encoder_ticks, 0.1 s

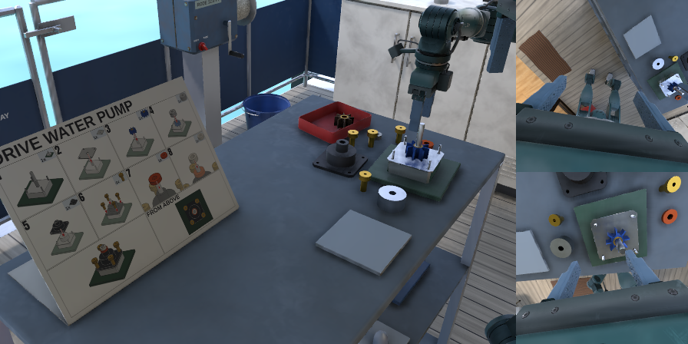R joints 79 65 -69 112 -91 102 84, 414 -303 1022, 0 -1 -100, -60 -80 0, 74. L joints 120 18 -82 68 -68 115 -123, 472 89 1268, 0 0 -100, 0 -100 0, 110. Torso joints 414. Base. Camera 860 672 1510, -8 -85 -53, -100 9 1
2947,2784,1262,3325,1018,3210,2999,74,3412,2248,1110,2818,1274,3358,648,110,414,0,0,2048

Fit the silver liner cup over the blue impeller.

2957,2655,1230,3242,982,3202,3041,74,3411,2250,1110,2821,1274,3356,649,110,415,0,0,2048
